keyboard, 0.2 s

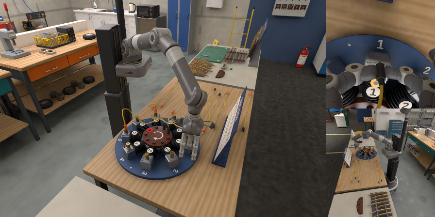R 143 712 736, 0 100 0, -31 0 -95, 9, tips 0 -17 157, 30 95 176, 0 15 161, -30 95 176. Base. Camera 1644, 0 56 83, 100 0 0

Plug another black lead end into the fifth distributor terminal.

> x9
